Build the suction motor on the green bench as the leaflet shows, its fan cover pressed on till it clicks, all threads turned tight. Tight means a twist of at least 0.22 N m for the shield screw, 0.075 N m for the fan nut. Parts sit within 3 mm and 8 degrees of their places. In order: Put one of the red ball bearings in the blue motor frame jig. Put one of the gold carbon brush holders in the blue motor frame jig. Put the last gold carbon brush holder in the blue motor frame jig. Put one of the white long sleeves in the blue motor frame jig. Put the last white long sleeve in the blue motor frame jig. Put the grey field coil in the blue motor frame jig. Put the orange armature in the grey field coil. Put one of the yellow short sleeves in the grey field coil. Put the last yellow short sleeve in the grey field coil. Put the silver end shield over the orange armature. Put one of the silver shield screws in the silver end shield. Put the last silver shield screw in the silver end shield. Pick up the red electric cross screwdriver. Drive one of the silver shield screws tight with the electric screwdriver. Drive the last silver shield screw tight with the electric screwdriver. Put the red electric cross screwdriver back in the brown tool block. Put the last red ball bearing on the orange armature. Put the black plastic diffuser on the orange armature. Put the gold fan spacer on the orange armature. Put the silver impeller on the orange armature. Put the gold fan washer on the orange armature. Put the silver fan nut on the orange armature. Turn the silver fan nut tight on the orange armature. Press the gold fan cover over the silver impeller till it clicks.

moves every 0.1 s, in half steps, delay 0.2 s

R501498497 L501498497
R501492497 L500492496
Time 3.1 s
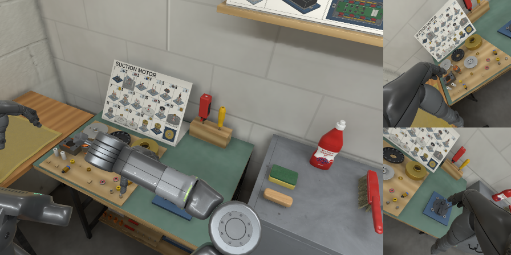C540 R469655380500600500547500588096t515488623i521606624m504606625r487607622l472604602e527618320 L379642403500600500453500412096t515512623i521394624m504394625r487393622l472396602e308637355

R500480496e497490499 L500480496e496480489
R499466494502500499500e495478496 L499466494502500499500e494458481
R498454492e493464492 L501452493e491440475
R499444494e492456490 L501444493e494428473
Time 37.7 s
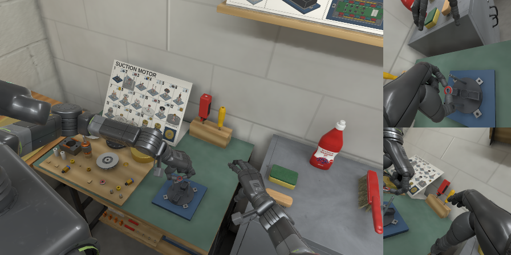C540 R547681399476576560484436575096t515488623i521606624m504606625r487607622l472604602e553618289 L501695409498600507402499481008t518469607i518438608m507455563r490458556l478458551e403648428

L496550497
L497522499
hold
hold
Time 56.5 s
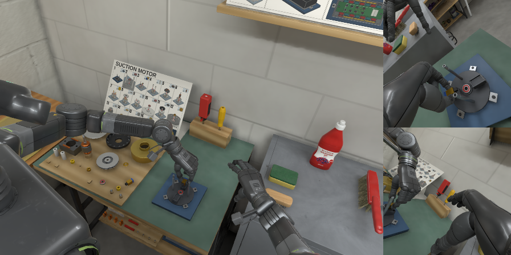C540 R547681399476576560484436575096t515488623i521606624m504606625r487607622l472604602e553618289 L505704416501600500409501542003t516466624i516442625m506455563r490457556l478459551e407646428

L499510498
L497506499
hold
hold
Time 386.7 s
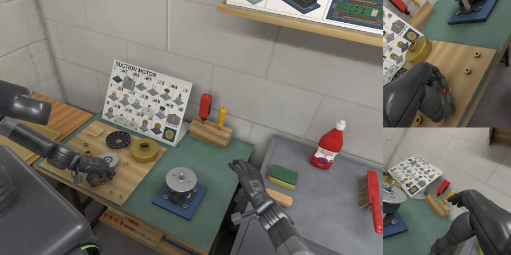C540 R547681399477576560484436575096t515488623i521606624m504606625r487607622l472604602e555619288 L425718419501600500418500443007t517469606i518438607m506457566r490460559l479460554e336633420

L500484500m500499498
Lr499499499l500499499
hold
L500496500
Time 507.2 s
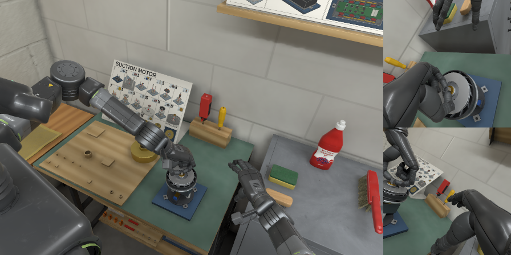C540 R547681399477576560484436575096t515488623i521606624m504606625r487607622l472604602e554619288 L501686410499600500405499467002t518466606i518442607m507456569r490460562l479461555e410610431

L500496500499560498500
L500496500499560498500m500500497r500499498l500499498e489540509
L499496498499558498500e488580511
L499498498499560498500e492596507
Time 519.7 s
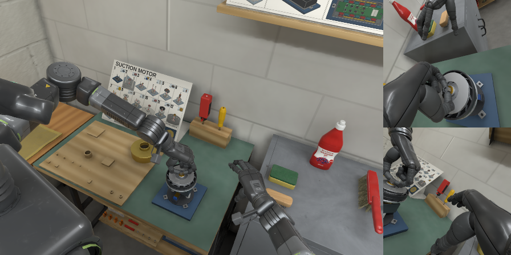C540 R547681399477576560484436575096t515488623i521606624m504606625r487607622l472604602e555619288 L501686410499600501400499499002t517466606i518442608m506456568r490460561l479461555e407613433

L499496498499564498500m500500497r500499497l500499498e495580503
L499496498500570500500t501493497i502508496e511586494
L499498498500580500500
L499498498500590500500m500499498r499499499l500499499
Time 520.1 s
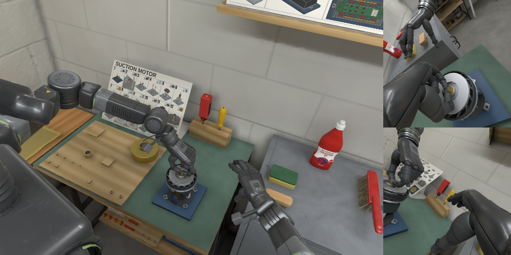C540 R547681399477576560484436575096t515488623i521606624m504606625r487607622l472604602e555619288 L502686409500600500409500542002t517466606i518442608m506456565r490459558l479460553e405621433

L498498496502602499500
L498498496502614499500e602510453
L495498496500610500500r500498499l500499499
L495496496500592500500
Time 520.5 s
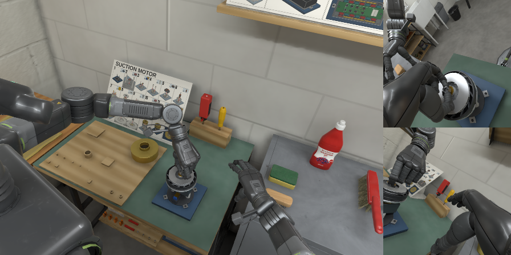C540 R547681399477576560484436575096t515488623i521606624m504606625r487607622l472604602e555619288 L502686409500600500453500588002t517466606i519443608m506455563r490458557l478459551e415631429

L495496498500562500500
L496496500502540499500
L496496500502522499500
hold
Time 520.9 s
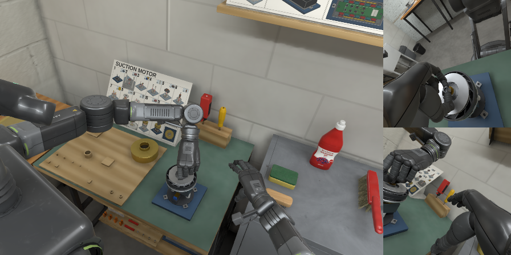C540 R547681399477576560484436575096t515488623i521606624m504606625r487607622l472604602e555619288 L502686408500600499508501600002t517466606i520443608m506455562r490457556l478458550e432631419

L496498500
L496498500501500502500
hold
hold
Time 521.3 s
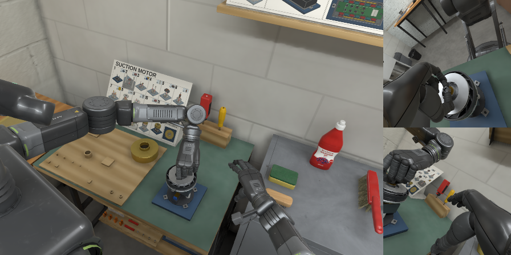C540 R547681399477576560484436575096t515488623i521606624m504606625r487607622l472604602e555619288 L502686408501600500514500599002t517466606i519443608m506455562r490457556l478458550e435631417

L496498500500496500500t501495498i500505497
L496496500500490500500t500499500i500501500
L496498500499474498500t500501500i500499500e477498520
L498498501499456498500t500502500i500499500
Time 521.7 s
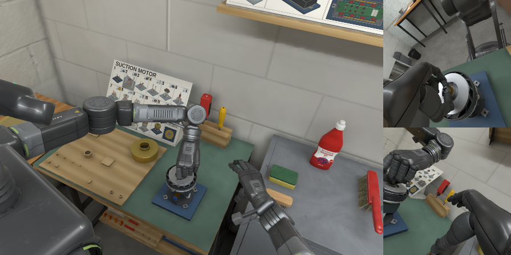C540 R547681399477576560484436575096t515488623i521606624m504606625r487607622l472604602e555619288 L502686408500600500513500599002t517466606i519442608m506455562r490457556l478458550e435631417

L497498504500428500500t500503500i500498499
L496498502500406500500t500503500i500498499
L496496502502394499500t501504500i500494500m500501503r500501502l500501501e401494552
L496496502501394497500t501502500i499495500m500501506r500504504l501502505
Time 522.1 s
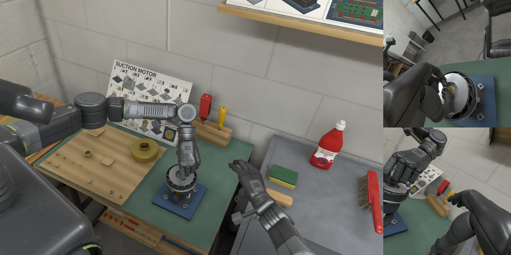C540 R547681399477576560484436575096t515488623i521606624m504606625r487607622l472604602e555619288 L502687409499600500476499597006t517468606i519440608m506455562r490457556l478458550e427631423

L496496502498402496500i499497500r500501505l500502504e429462532
L497496499498410496500m500500506r500501503l501502506
L497496499499420498500i499500500m500500506r500499504e473440513
L496498497499428498500m500500505l501500504
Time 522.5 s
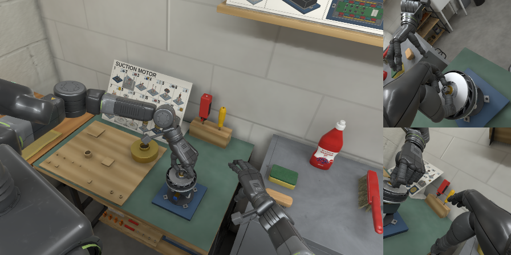C540 R547681399477576560484436575096t515488623i521606624m504606625r487607622l472604602e555619288 L502686410499600500419499559010t517471606i518435608m506457568r490459560l478460555e409628432

L496498500499432498500r500499503l500500502e500440500
L495498498500434500500r500500502
L495498498500432500500m500500501l500500501
L496496500500428500500r500501501
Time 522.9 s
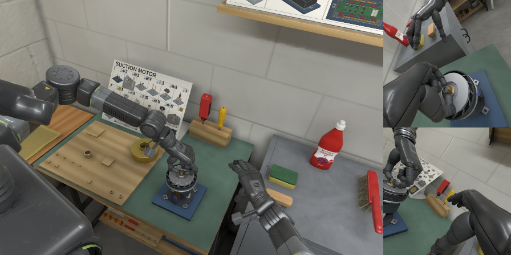C540 R547681399477576560484436575096t515488623i521606624m504606625r487607622l472604602e555619288 L502686410500600500401500513010t517471606i517435608m506457573r490458564l479461559e405616433

L496496502499420498500r500501501
L497496499500410500500e541514487
L497498499500398500500
L497498499502394499500r500500501e577510469
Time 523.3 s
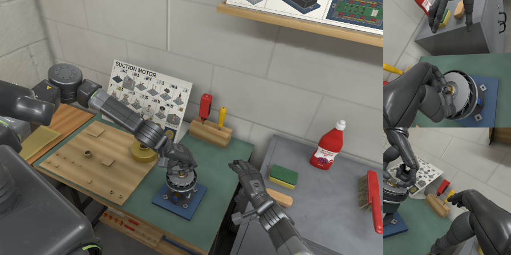C540 R547681399477576560484436575096t515488623i521606624m504606625r487607622l472604602e555620288 L501686410500600500407500462010t517471606i517435608m506457574r490459565l478461560e408614432

L496500497500392500500
L496498497501396502500
L495498496501402502500e577518453
L494498497501420502500
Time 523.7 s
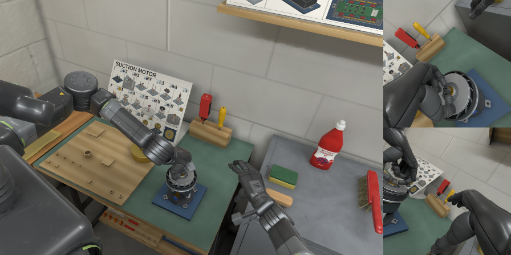C540 R547681399477576560484436575096t515488623i521606624m504606625r487607622l472604602e555620288 L501686409501600499455500411010t517471606i517435608m506457574r490460566l478461560e421617427

L495498498501442502500
L495500498499466503500
L497500499498484501500
L497498499500494500500
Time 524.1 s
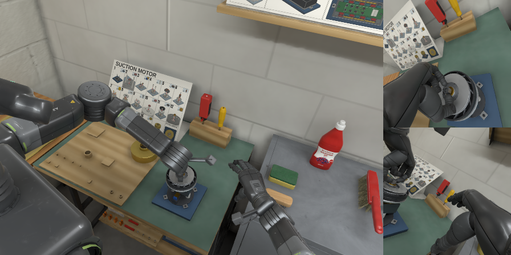C540 R547681399477576560484436575096t515488623i521606624m504606625r487607622l472604602e554619288 L501686409500600500504500400010t517471606i517435608m506457574r490460566l478461560e432621420

hold
hold
L497498499500506500500t500499500i500501500
L497498499500512500500t500495500i501505500
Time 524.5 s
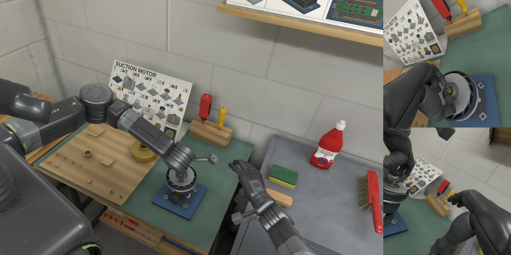C540 R547681399477576560484436575096t515488623i521606624m504606625r487607622l472604602e554619288 L500686409500600500508500400010t517471606i517435608m506457574r490460566l478461560e434622419

L498498501500520500500
L496498502500532500500i501505500
L498498501500550500500t500498500i500505500
L496498502500568500500t500499500i500505500e452478533
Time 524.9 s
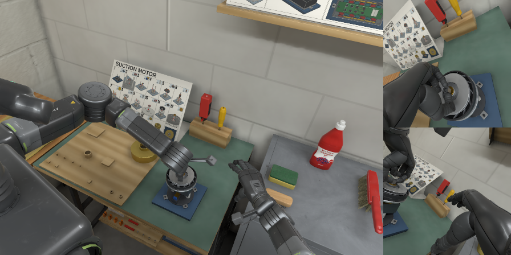C540 R547681399477576560484436575096t515488623i521606624m504606625r487607622l472604602e554619288 L501686409500600500498500400004t517467606i518439608m506457574r490460566l478461560e432621420

L498498501499592498500t500502499i500501499
L498498501497612499500t500498498i501503497m500500498r500500498l500500498e417478544
L498496501500620500500t500494496i501505496m500500497r500500497l501500497
L500496500499620498500i501506497m500500497e421480530
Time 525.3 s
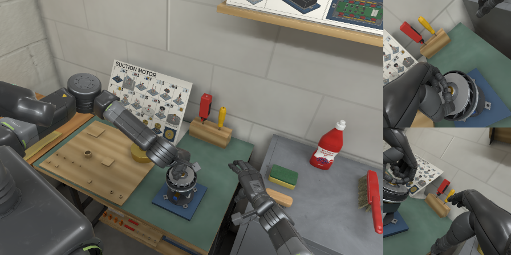C540 R547681398477576560484436575096t515488623i521606624m504606625r487607622l472604602e555620288 L501687409500600500448500415004t518468606i518442608m506457574r490460566l478461560e423618426

L500498500499602498500t500493497i501507497m500500497r500500497l501499497e446478518
L500496500499584498500i501508497m500500497r500500497e468468508
L499496498499572498500m500500497l500500498
L500496500499568498500m500500497r500500497l500500498
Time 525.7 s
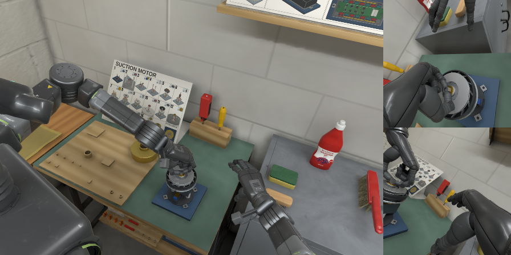C540 R547681399477576560484436575096t515488623i521606624m504606625r487607622l472604602e554619288 L501687410499600500404499474002t518466605i518442607m506457570r490460562l479460556e409614432

L500496500499564498500t501494497m500500497l500500498
L500496500499562498500e496546505
L499496498499562498500m500500497r500499497l500499498e496578505
L499496498499568498500e504598498
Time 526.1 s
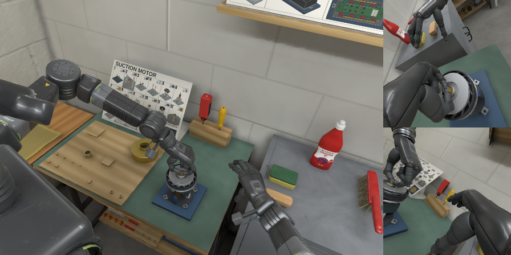C540 R547681399477576560484436575096t515488623i521606624m504606625r487607622l472604602e555619288 L502686410499600500402499520001t517466606i518442608m506457566r490460559l479460554e407611433

L499498498500582500500e526594486
L499498498500594500500m500499499r499499499l500499499
L498498496500608500500
L498498496502618499500
